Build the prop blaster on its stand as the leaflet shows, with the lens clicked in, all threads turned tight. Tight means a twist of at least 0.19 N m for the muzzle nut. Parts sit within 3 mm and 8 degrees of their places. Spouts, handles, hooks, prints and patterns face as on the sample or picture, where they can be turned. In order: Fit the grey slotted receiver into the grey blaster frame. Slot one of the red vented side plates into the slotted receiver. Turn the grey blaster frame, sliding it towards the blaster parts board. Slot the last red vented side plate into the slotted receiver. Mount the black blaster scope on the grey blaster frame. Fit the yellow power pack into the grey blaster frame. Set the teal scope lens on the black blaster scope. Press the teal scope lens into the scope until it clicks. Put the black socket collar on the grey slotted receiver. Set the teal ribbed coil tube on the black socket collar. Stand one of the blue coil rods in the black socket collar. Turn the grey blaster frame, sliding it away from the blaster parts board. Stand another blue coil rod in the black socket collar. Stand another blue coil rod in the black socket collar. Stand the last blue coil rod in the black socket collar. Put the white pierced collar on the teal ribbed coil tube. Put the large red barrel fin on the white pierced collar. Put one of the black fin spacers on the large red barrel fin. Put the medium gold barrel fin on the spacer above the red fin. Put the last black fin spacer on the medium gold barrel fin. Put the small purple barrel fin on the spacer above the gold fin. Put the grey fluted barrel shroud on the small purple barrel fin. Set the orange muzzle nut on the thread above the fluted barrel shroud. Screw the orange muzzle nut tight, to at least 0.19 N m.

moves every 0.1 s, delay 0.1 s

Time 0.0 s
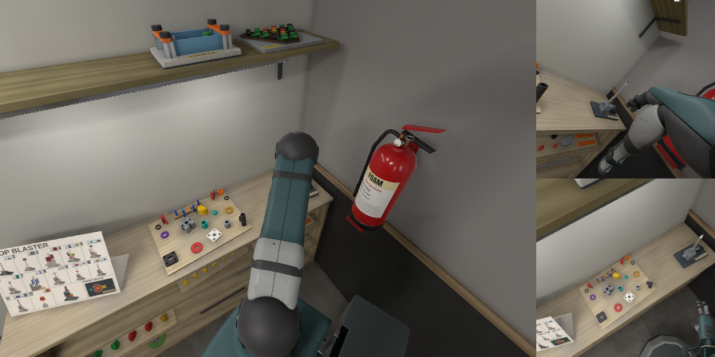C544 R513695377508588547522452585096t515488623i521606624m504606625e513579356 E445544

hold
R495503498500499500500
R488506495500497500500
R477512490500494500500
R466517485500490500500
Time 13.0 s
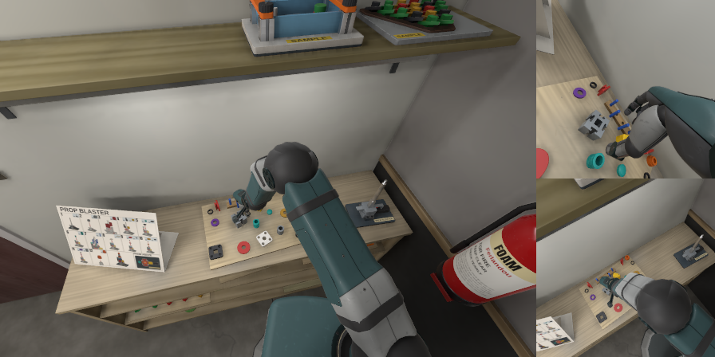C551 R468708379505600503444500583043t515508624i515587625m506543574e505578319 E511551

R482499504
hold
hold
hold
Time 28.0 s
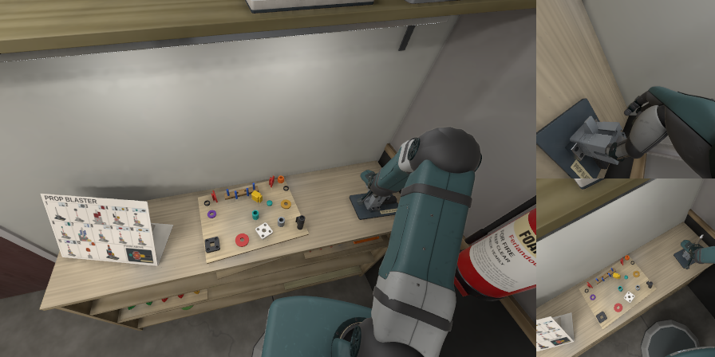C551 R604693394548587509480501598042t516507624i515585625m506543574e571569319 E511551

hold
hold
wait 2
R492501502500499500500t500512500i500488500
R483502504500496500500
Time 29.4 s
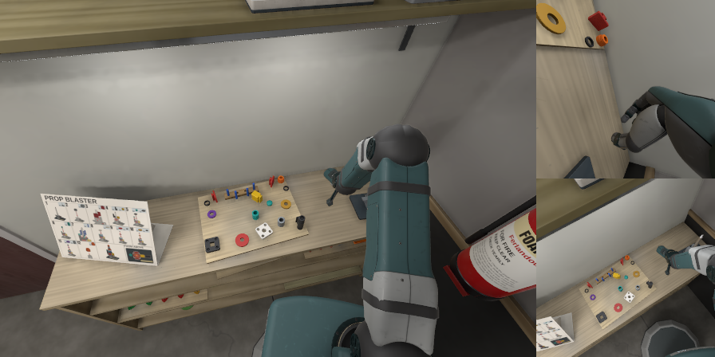C551 R567698404548584525453501588011t515528623i516564624m506543574e554574326 E511551

R438509516501487498500
R437508516502487498500t500498500
R437509515502487499500
R437509515502488499500
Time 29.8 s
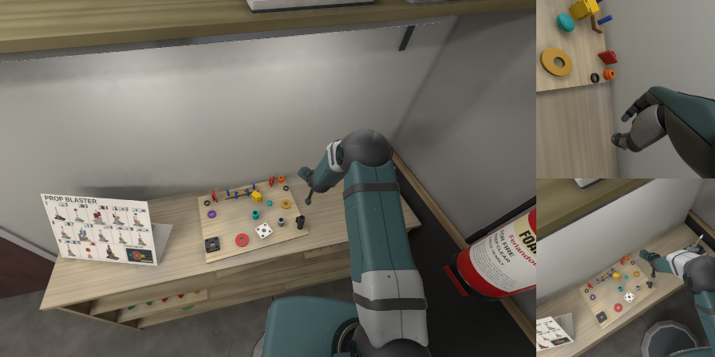C551 R541702411544582536436500577015t514525624i515568625m506543574e541579329 E511551

R437508516502488499500
R439508515502488499500
R445508513502490499500
R453506511502492499500
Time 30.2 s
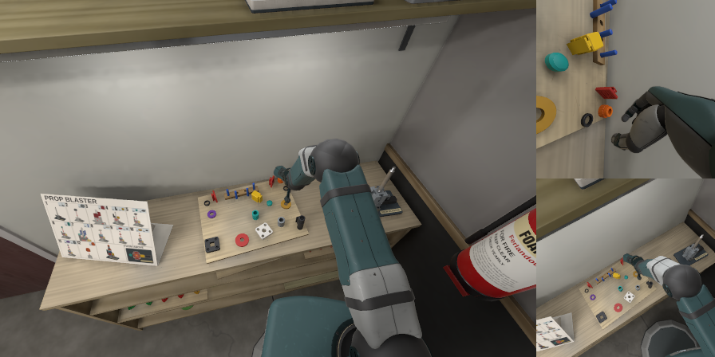C551 R516705419539580545424500565016t515525624i515568625m506543574e528587331 E511551

R466504507501494499500
R478502504501496500500
R489501502
R495500501
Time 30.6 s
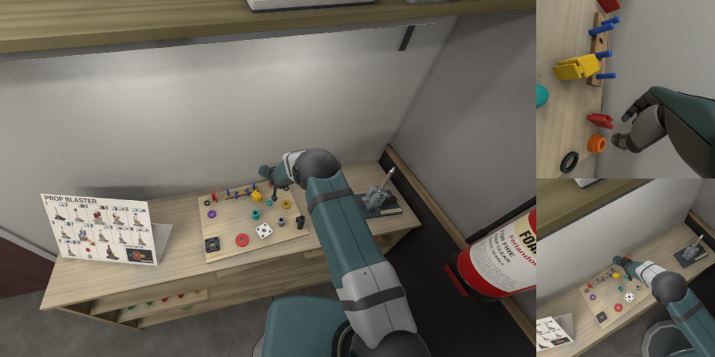C551 R501707423536579550418500558016t515525624i515568625m506543574e522593331 E511551

hold
hold
R500500499
hold
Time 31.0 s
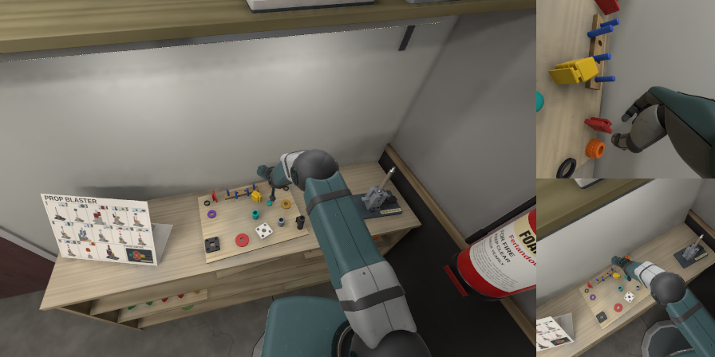C551 R500708423535579550418500557016t515525624i515568625m506543574e521593331 E511551

hold
hold
R500505500
R499510500
R499515500
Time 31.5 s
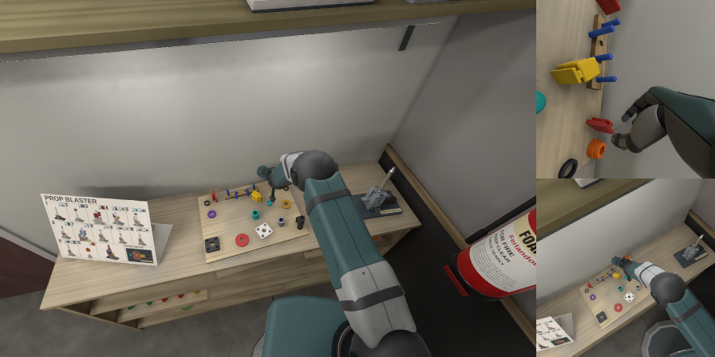C551 R499709423535579550418500557016t515525624i515568625m506543574e521594331 E511551

R499517500
R500514500
R500510500
hold
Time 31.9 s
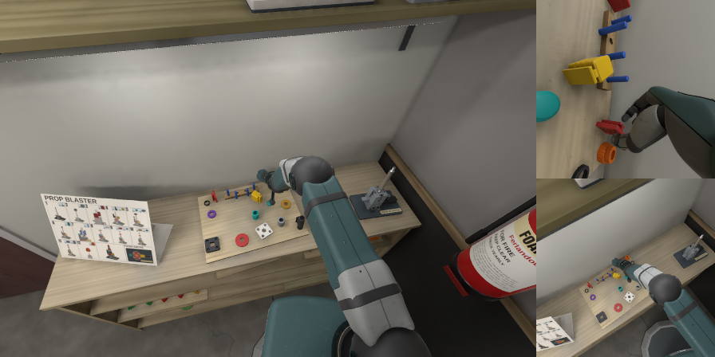C551 R499715423535579550418500557016t515525624i515568625m506543574e521600332 E511551

hold
hold
R500500499
hold
hold
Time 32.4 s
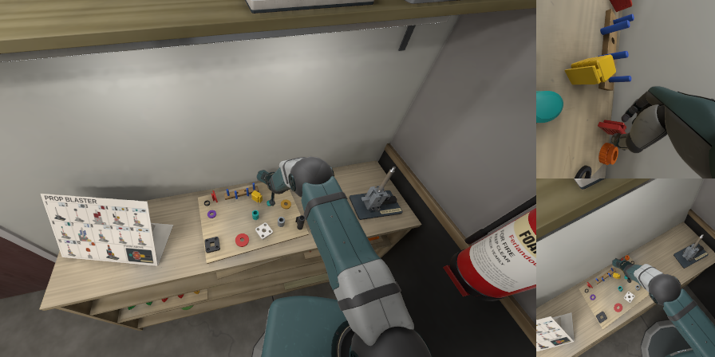C551 R499716423535579550418500557016t515525624i515568625m506543574e521601332 E511551

hold
Rt500504500i500495500
hold
Rt500504500i500495500
Rt500504500i500495500
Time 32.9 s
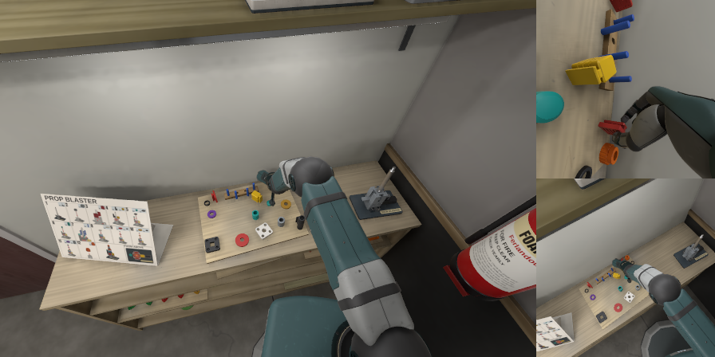C551 R499716423535579550418500557011t515528624i515564625m506543574e521601332 E511551

Ri500495500
Rt500503500i500494500
Rt501502500i501497499
Rt501506498i501493497m500500498
